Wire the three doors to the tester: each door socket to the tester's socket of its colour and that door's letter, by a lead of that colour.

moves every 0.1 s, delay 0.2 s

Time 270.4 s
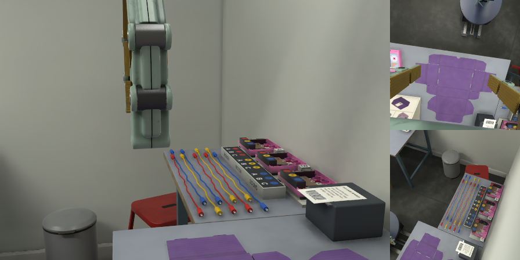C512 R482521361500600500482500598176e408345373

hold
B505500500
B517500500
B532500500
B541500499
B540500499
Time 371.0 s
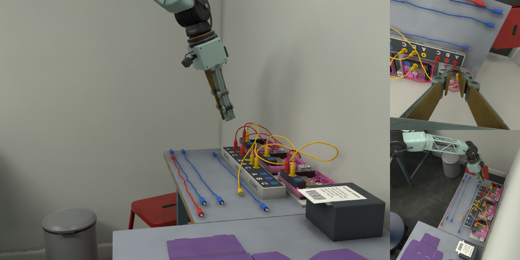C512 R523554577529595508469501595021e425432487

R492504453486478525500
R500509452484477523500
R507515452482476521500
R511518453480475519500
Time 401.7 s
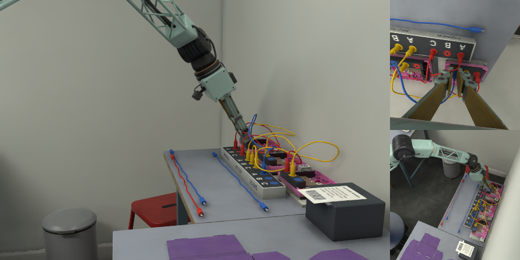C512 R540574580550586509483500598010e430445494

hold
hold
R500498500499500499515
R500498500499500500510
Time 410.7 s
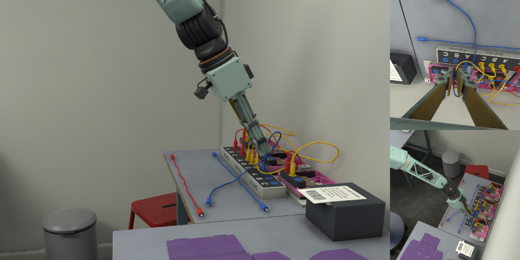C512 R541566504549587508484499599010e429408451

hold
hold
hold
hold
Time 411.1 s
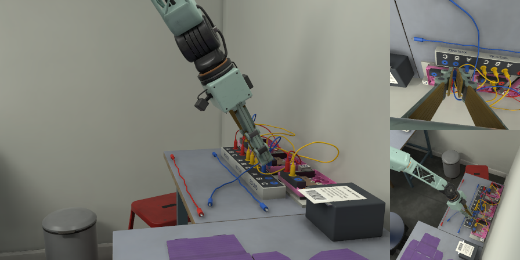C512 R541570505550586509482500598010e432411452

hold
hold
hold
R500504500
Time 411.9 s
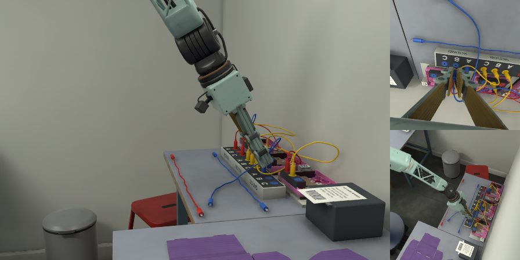C512 R541572505550586509482500598010e433412453

R499510500
R499509500500500501500
R499510500500500501500
R499511500
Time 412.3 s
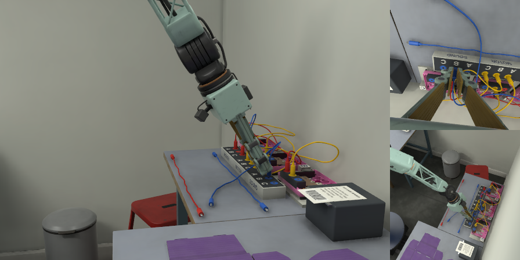C512 R541577505550586509482500598010e435415454

R499510500
R500510500
hold
hold
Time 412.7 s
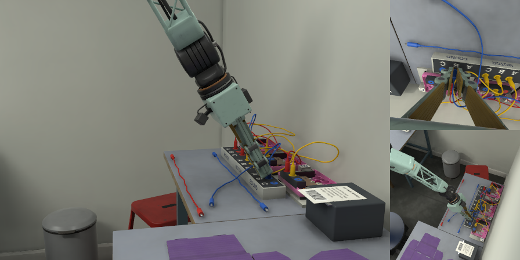C512 R541579505550586509482500598010e436416455

hold
hold
hold
R500502500
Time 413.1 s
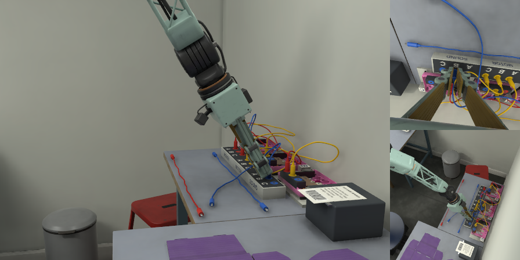C512 R541579505550586509482500598010e436416455

R499499500
R499498500
hold
hold
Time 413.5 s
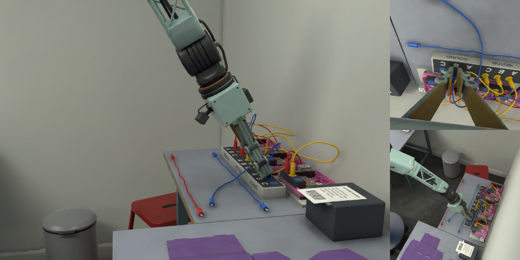C512 R541579505549587509482500598010e436416455

R500498500500500500514
R500498500500500500509
hold
hold
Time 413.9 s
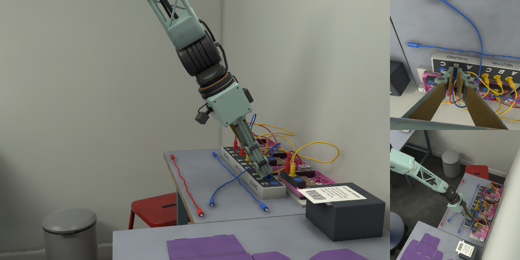C512 R541579505549587509482500598010e436416455

R499500500
R498497499
R496492499
R492487497499500502500
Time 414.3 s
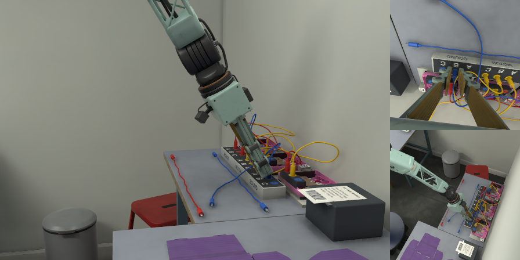C512 R541578505549587509482500598020e435415454

R488484496499499504500
R487485495498499507500
R488489495498499509500
R489493497498499511500
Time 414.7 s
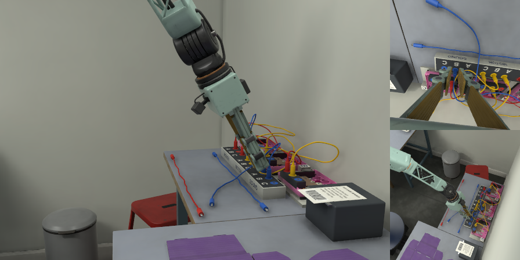C512 R538572503546588509481500598020e432412452

R489492497498498511500
R488493496498498512500
R485492493496497518500
R481492490494496525500
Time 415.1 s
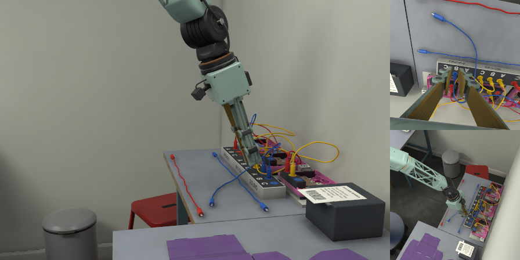C512 R533569502534594507479501598020e431409450

R479493491494495528500
R479493492493495529500
R480495491492493529500
R482498489491488528500
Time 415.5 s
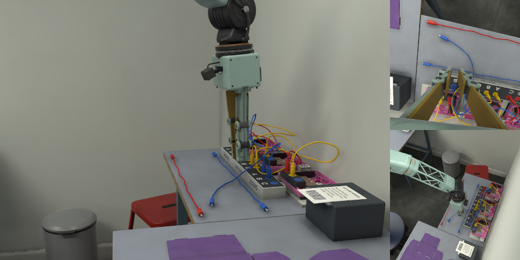C512 R525565498503600500474501597020e437413448

R483501488489484527500
R486505488488479525500
R488507488487476523500
R489508488485474520500
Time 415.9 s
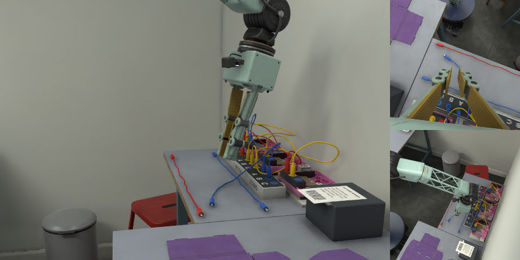C512 R519564494473596488460500592020e450429453

R489509489483473518500
R488510490481473517500
R488511490481473515500
R489514492480472512500
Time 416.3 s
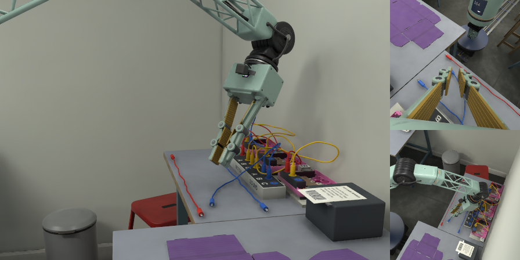C512 R513567489458579456427500569020e458450466

R491518492481472509500
R494521494483473506500
R497520495487477503500
R498516498491483501500
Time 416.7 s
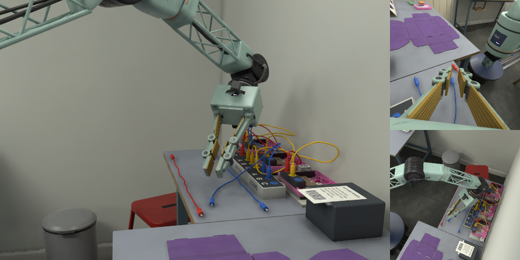C512 R509573486469559426407499538020e456465482

R500511499495489500500
R500505499498494500500
hold
hold
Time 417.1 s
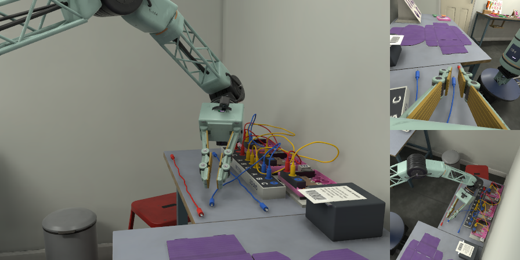C512 R509579485485550415402500518020e450469491

hold
R499506500501497500500
R498512500500495500500
R497517500500493500500
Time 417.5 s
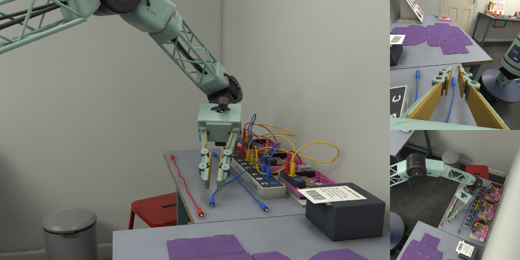C512 R509579485486550415401500516020e449469492

R498520501500494499500
R499515500501496499500
R500510500
R500504500
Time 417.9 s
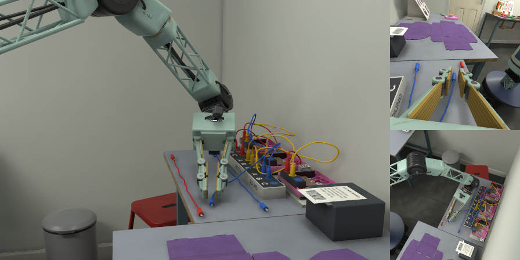C512 R508586485493550413400500508020e447469494

hold
hold
R500500500500500500480
hold
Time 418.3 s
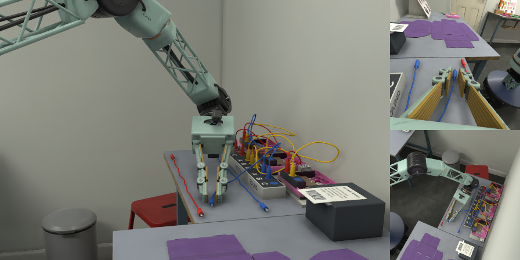C512 R508588485494550414400501507020e447470495

hold
hold
hold
hold
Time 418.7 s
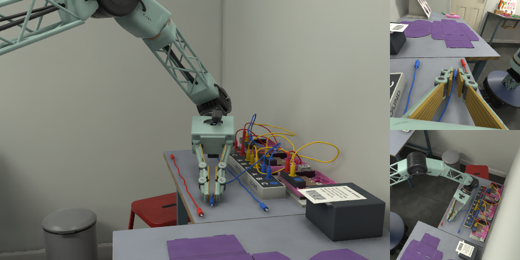C512 R508588485494550414400500507011e447470495

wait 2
R500496501
R500491501501501500500
R500480503504502500500
R500470504507504500500
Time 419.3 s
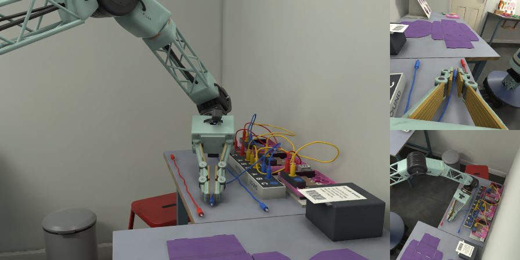C512 R508587485494550414400500507010e447470495

R499458506513509499500
R498451508518512498500
R497446509522515496500
R497446510524516495500
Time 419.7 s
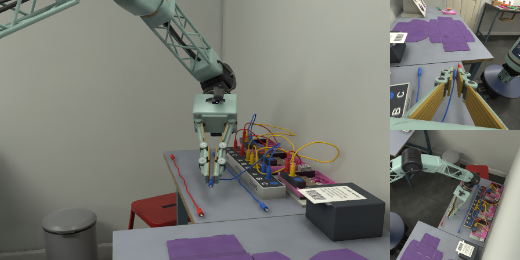C512 R508574487489560421401501515010e445458490

R500449510525518494500
R505452513526519493500
R515460517525520491500
R526469521523520490500
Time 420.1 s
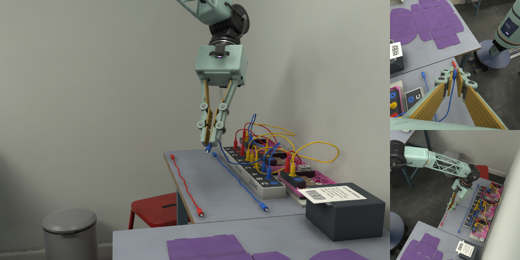C512 R507552491482583447407502536010e440433472

R536479525521521489500
R542484526520521487500
R545486528519521485500
R545487529518521483500
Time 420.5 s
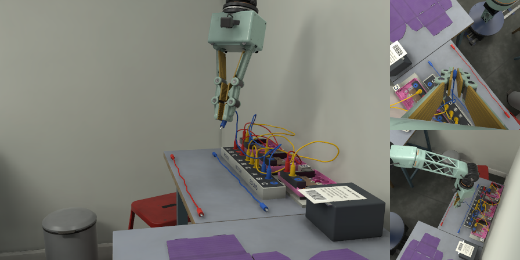C512 R518540500484596479421501561010e438420458

R545488530516521481500
R544488531515521479500
R540494532514520479500
R533502531512519479500
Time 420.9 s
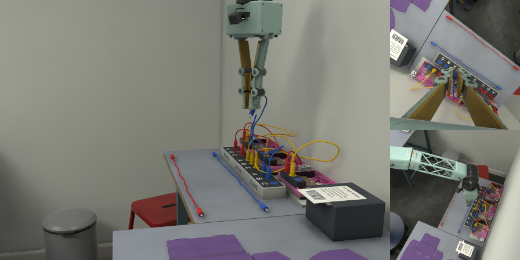C512 R536535512503600502443500582010e438416451

R523517531509517480500
R512528530507516481500
R503540527505513483500
R497544523504511486500
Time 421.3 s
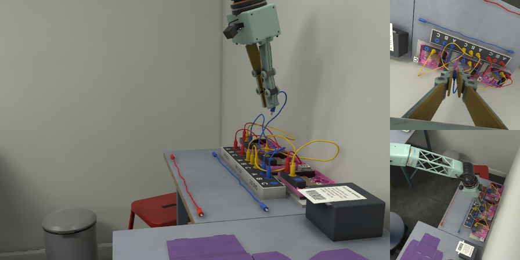C512 R549538524529595511466500594010e434413453

R496546520503508489500
R497545515502506492500
R498539510501503495500
R499527505
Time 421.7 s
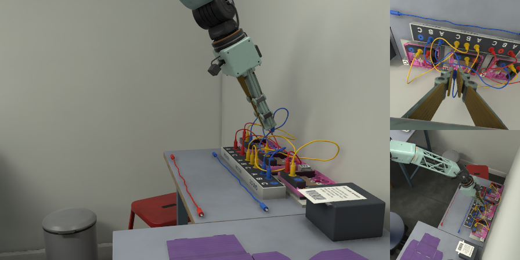C512 R548555533547588509480500598010e431416462

R500516501
hold
hold
R499500500
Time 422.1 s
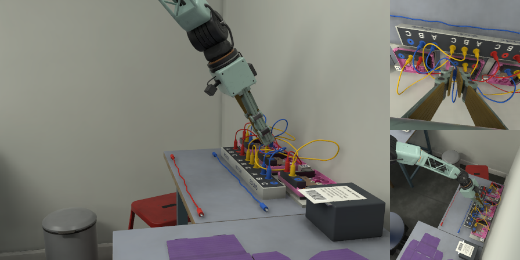C512 R548565535550586509482500598010e433422467

hold
R500501500500501500500
R500502500
R500506500
R500511500
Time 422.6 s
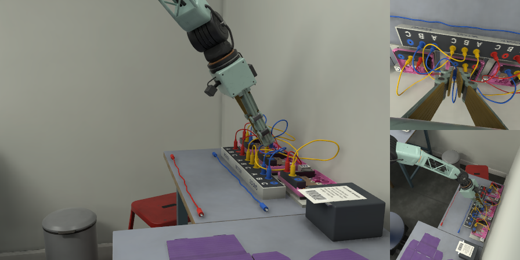C512 R548566534549586509482500598010e433422467

R500515500
R500515500
R500512500
R500510500
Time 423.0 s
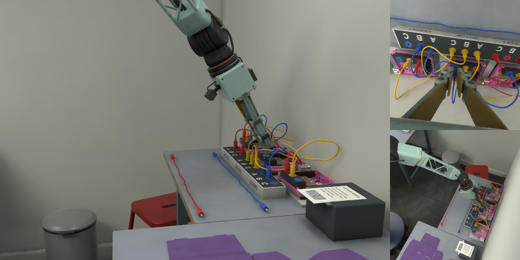C512 R548569534549587509483500599010e434424468

R500510500
R500510500
R500511500
hold
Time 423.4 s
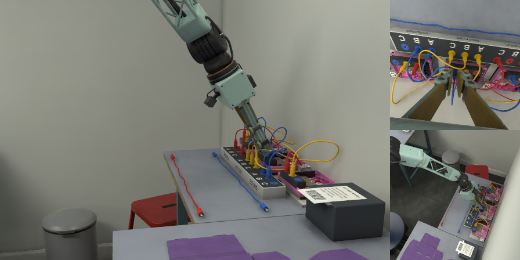C512 R548573534550586509483500599010e435425469

R500507500
hold
hold
R500503500
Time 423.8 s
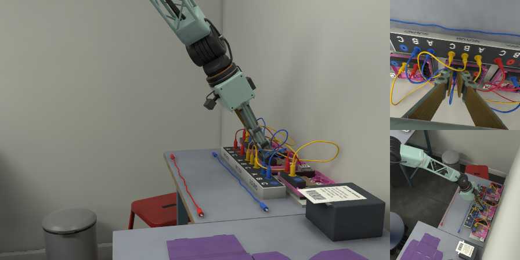C512 R548574534551586509483500599010e436426470

R500499500
R500498500
hold
hold
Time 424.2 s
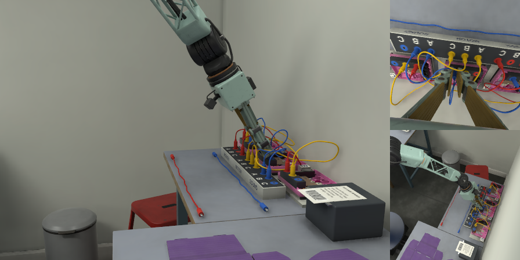C512 R548574535549586508483500599010e436426470

R500499500500500500514
R500498500500500501510
hold
hold
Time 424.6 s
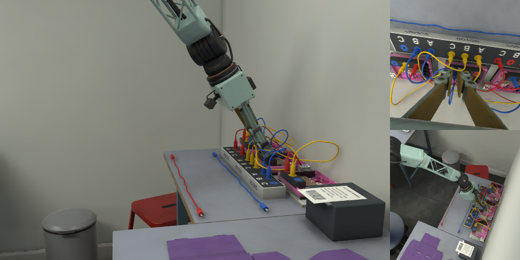C512 R548574535550586509483500599010e436426470

hold
R500501500
R499499500
R497495499
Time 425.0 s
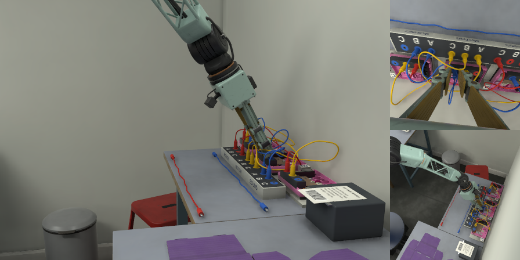C512 R548574534549586509483500599021e436426469

R493487499
R488478498500500501500
R480472495499499504500
R474467490498497508500
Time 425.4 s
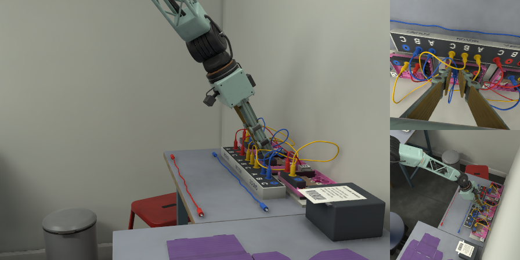C512 R547571534550586509483500599021e434424469

R469469485497494512500
R468476480496492516500
R466484477495490519500
R462489472492486522500
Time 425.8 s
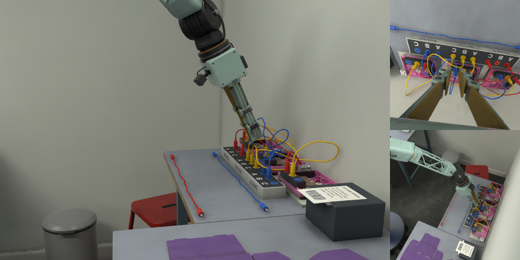C512 R537559531542590509479500598021e427414463

R458492467490482525500
R460496465488479526500
R465501465487478526500
R473507464485477524500
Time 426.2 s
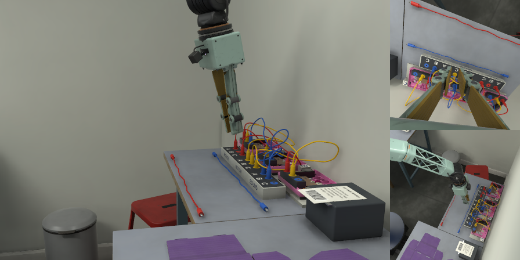C512 R522553519516599505460502592021e426409455

R480512464483476522500
R486516465481475520500
R489518466480474517500
R490519467479474515500
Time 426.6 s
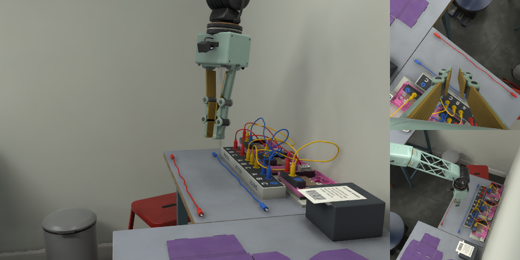C512 R510555505488598487432501574021e434416456

R489519468478474512500
R488520469476473510500
R487519468475473507500
R488522469475473505500
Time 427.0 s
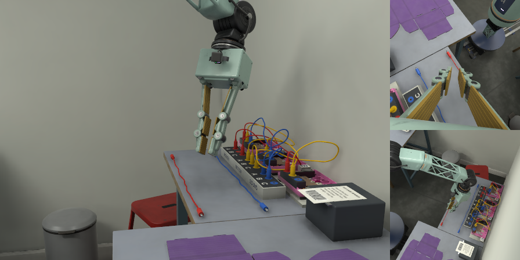C512 R505562491479588457410500544021e441429466

R491524470476473503500
R494526473478474501500
R497525477481477499500
R499519484486483498500
